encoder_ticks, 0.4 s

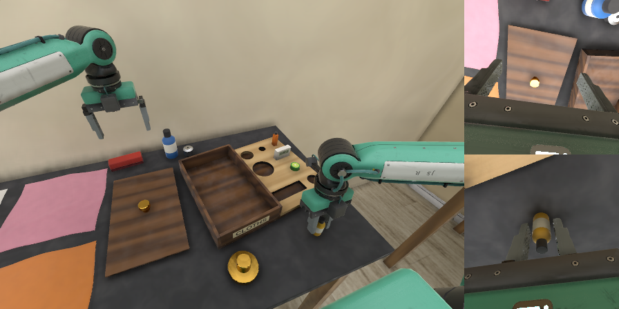R joints 105 82 -115 139 -90 85 -123, 334 -346 32, -14 1 -99, 0 -100 -1, 34. L joints 102 19 -90 71 99 -97 53, 688 80 207, 0 0 -100, 0 -100 0, 110. Torso joints 527. Base. Head -20 40. Camera 134 -31 527, 71 -26 -65, -35 -94 0
3239,2978,737,3629,1026,3018,643,34,3209,2263,1024,2855,3180,940,2648,110,527,0,0,2048,1818,2505

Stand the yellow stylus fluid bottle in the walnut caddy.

3239,2978,737,3632,1022,3017,646,28,3209,2263,1024,2855,3180,940,2648,110,527,0,0,2048,1819,2506
